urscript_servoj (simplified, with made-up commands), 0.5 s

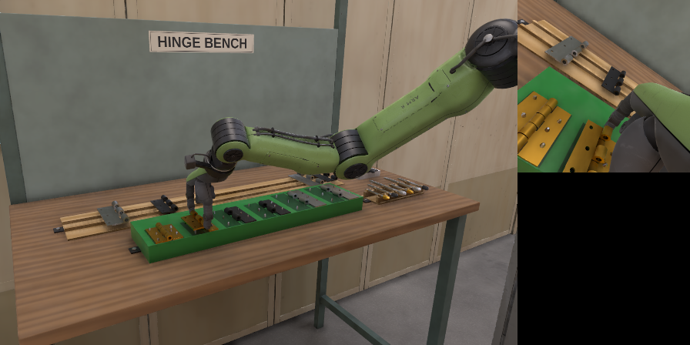R joints 25 41 78 -98 79, 493 -560 66, 3 -2 -100, -8 -100 1, 45, tips 15 7 124, 15 89 126, 6 45 62, -11 44 55. Torso joints 742. Base. Camera 887 205 431, -56 -77 -29, -81 58 2
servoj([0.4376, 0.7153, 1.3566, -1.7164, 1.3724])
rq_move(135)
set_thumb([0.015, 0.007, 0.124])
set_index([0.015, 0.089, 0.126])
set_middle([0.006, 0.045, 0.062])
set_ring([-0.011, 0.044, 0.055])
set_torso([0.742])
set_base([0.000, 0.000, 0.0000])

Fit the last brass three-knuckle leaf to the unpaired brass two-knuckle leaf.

servoj([0.4191, 0.7063, 1.3445, -1.6798, 1.3938])
rq_move(175)
set_thumb([0.016, 0.036, 0.121])
set_index([0.017, 0.060, 0.124])
set_base([0.000, 0.000, 0.0001])
